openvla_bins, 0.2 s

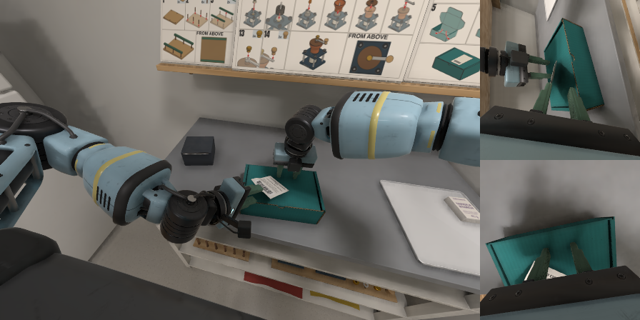R 155 46 559, 2 62 79, 99 9 -9, 40. L 40 93 461, 68 -4 74, -38 84 39, 32. Base. Head 14 44. Camera 513, 0 -72 -69

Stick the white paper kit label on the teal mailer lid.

127 134 116 128 128 128 93 102 116 131 111 124 155 130 128 128 128 128 128
